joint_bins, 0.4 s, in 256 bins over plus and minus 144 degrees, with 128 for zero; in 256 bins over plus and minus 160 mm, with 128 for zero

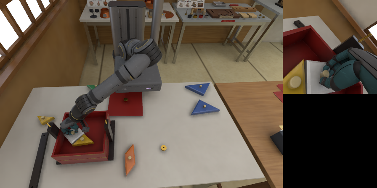R joints -24 59 -66 107 41 27 35, 430 -291 113, 2 -1 -100, 5 -100 1, 11, tips 13 26 104, 20 52 106, 5 48 105. Torso joints 591. Base. Camera 747 -20 754, -63 9 -77, 10 99 4

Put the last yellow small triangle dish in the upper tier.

126 124 123 134 128 129 124 105 128 120 128 128 136 128 128 138 128 129 128 128 128
